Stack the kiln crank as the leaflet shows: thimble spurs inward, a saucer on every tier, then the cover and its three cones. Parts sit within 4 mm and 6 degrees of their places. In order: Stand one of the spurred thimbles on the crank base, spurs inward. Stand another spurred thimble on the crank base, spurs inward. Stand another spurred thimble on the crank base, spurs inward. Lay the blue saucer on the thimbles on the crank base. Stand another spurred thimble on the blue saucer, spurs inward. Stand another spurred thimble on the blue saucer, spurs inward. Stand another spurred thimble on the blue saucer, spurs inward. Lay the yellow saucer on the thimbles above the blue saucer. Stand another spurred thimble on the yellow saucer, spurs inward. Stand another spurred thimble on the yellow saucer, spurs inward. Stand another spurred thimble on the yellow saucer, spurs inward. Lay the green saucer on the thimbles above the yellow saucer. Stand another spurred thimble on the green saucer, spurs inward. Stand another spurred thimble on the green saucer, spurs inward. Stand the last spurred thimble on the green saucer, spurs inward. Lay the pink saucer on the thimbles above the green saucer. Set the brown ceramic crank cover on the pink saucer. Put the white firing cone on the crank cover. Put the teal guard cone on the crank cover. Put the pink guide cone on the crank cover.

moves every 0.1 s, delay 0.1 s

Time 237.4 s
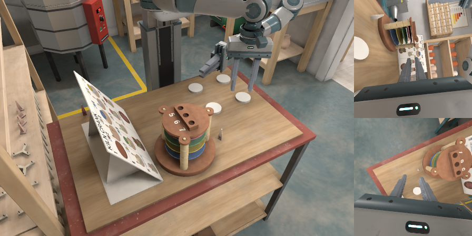C545 R554640423499600493402500518038e482578473 L524659475437506423496400495014e634626569

R506530505502543499500
R506531505502543499500e519518506
R507530505502543498500
R507531505502543498500
R507531505502543498497
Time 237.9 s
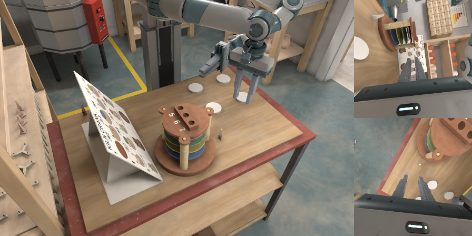C545 R557653425498600498429500570038e487584474 L524659475437506423497400495014e634626569

R505532505501540498497
R499534503501536498500
R486539499500526498500
R473546495500516498500
R463550493
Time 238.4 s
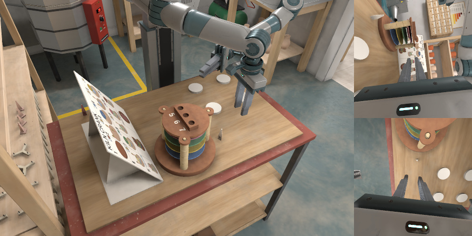C545 R555668425499600500467500594035e484592472 L524659475437506423497400495014e634626569

R459550492
R466539494
R477526496
R487513499500500500500
R493507500
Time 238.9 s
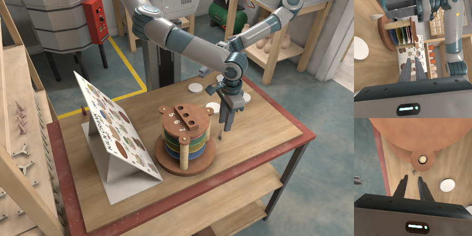C545 R544683422500600500469500595035e472599468 L523659475437506423496400495014e634626569

R495504501
hold
hold
hold
R499499501
hold
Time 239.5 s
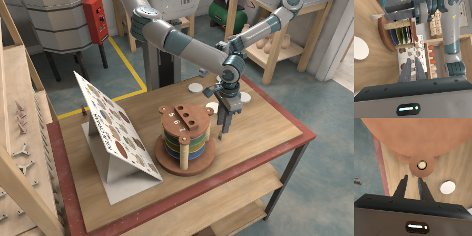C545 R542684421500600500469500595035e472600467 L524659475437506423496400495014e634626569

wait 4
R499498500
hold
hold
R499499501
hold
hold
R499510502
R499522503
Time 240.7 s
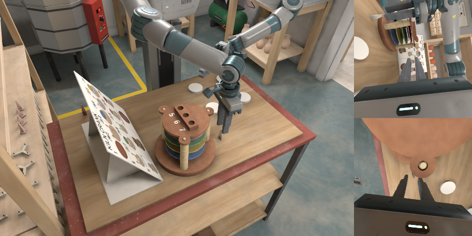C545 R542685421500600500469500595035e472600468 L524659475437506423496400495014e634626569

R499531503
R500533502
R500528501
R499520501
R499512501500500500500
